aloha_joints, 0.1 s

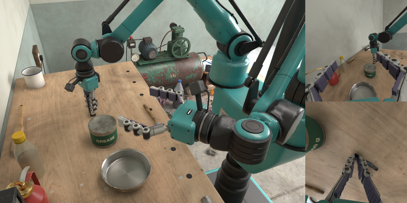R joints 7 45 134 0 90 150, 617 -247 31, 1 0 -100, 39 -92 0, 10. L joints 23 19 152 86 75 94, 532 120 291, 61 -79 -7, -79 -62 5, 116. Torso joints 197. Camera 649 543 619, -28 -76 -59, -94 35 1
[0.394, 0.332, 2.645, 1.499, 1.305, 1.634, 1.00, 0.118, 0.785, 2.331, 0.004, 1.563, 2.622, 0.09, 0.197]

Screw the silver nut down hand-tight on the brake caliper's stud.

[0.394, 0.332, 2.645, 1.499, 1.305, 1.634, 1.00, 0.119, 0.786, 2.332, 0.003, 1.564, 2.613, 0.22, 0.197]
